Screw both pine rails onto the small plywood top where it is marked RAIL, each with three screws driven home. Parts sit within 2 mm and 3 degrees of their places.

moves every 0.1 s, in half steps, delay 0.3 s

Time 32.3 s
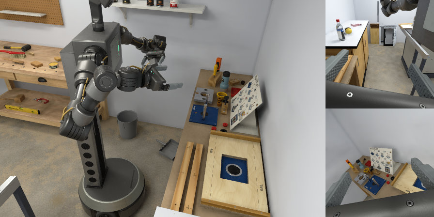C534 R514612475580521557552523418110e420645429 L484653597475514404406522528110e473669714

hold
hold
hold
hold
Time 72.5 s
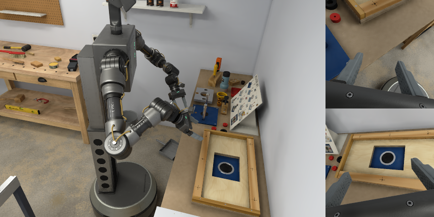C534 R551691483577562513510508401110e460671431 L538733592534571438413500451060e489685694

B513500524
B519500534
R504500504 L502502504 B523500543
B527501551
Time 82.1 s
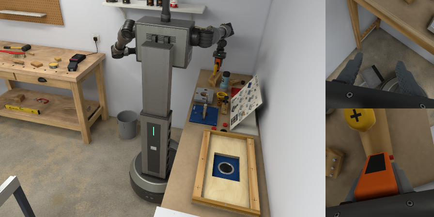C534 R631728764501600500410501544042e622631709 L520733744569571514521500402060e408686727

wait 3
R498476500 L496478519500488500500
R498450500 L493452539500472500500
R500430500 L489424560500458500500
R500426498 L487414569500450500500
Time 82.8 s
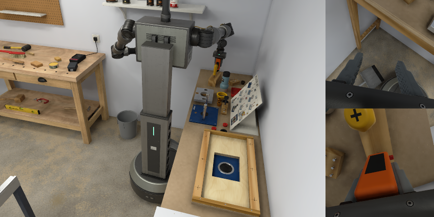C534 R631728764501600499410501543042e622631709 L520733744569571515521500402060e408686727

R500420498 L490420564502454500500
R500418498 L492440547502466500500
R493412497502498500500e511436487 L496466528500482500500
R482404494e514432482
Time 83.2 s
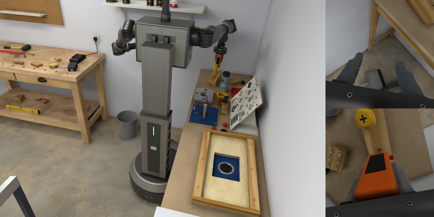C534 R631715764500600500410500544042e625624707 L517718756562571534548500413060e409681733

R456394486505494495500e515418476
R431390477507490494500e512408471
R418384474507488494500e503398469
R419386469507492494500e493404471
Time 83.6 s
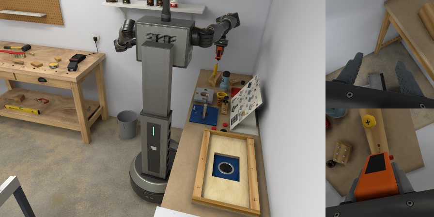C534 R629697763500600501410500543042e628612704 L517712761558571541558500419060e413676739

R422386467505498497500e485406473
R424388466502506500500e475406473
R416396472497514503500e454412488
R409410480491516506500e437422502
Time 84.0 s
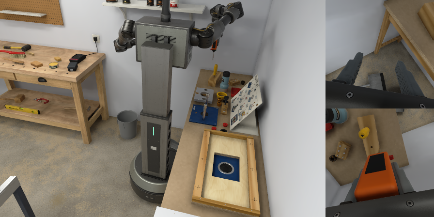C534 R613675758505600507407502537042e630593698 L517712761558571541558500418060e413676739

R414434493490510509500e437446513
R431456502490502509500
R460480505493498506500
hold
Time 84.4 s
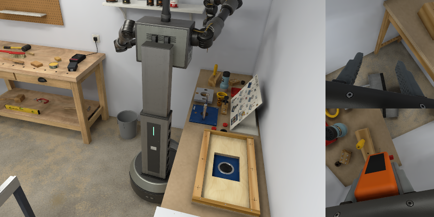C534 R599657753504600505410501543042e622576695 L517712761558571541558500418060e413676739

hold
R503498497
hold
hold
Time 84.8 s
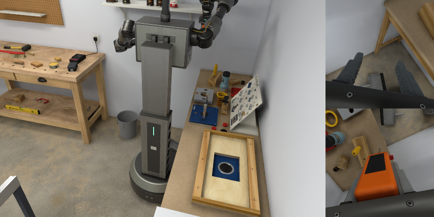C534 R590652754500600500410500544042e615572697 L517713761558571541558500418060e413676739

hold
R496496501 L498500499
hold
hold
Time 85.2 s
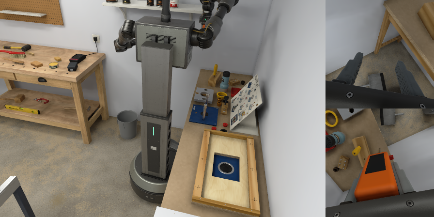C534 R590652753500600500410500544042e615572697 L517712761558571541558500418060e414676739

hold
hold
hold
B500500499
B500500495
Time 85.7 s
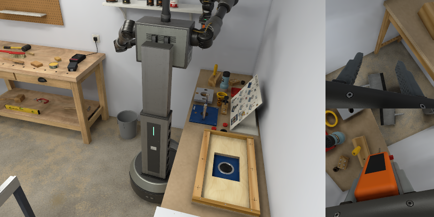C534 R590651753500600500410500544042e615572697 L517712761558571541558500418060e413676739

B499500488
B498500481
B497500475
R503498495 B497500469
B497500462
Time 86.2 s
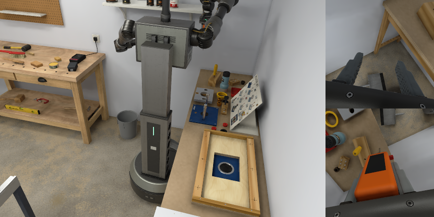C534 R591651752500600500411500545042e616572696 L518713761558571540557500418060e415676740

L502500499 B497500456
L502500499 B496500451
B495500447
R501496497 B495500440
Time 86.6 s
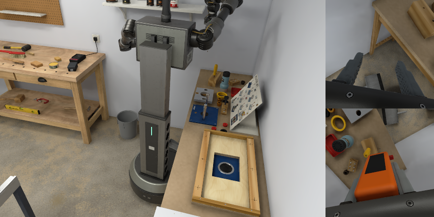C534 R599652744500600500414500551042e620572684 L527712758561571536551500414060e424676746

L500498496 B494500436
R500496496 B494500431
B493500427
B494501423
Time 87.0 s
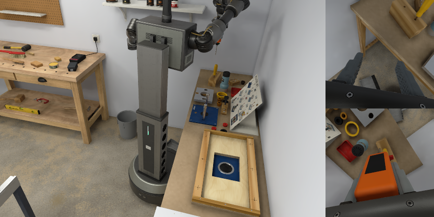C534 R616652725500600500423500564042e626572665 L546713751566571525536500407060e441676754

B493501419
B493501417
B492501415
R499496496 L500498497 B492501413
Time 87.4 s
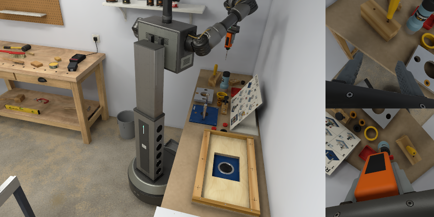C534 R631652698500600500438500579042e629572636 L569713737570571511516500401060e466676762

B492501411
B492501409
B492501409
B492501408
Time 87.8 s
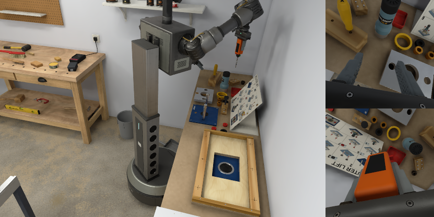C534 R641652667500600500456500590042e625572602 L588713718571571497495500400060e497676764

B493501410
B493501410
B492501411
B492501413
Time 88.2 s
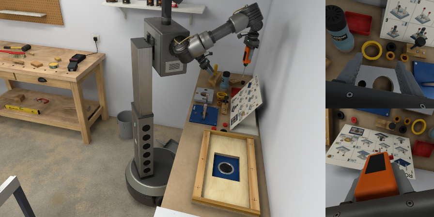C534 R643652622500600500484500599042e612572569 L607713686567571477467500406060e530676758

B492501414
B493501418
B493501420
B494501424
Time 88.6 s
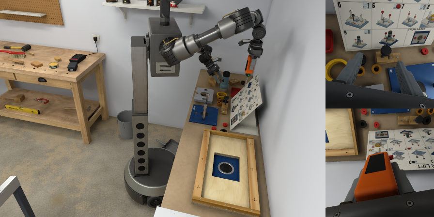C534 R635652583500600500509500600042e591572540 L616713655558571460444500417060e559676744

B494501427
B494501432
L498500502 B495501435
R498496502 B495501441
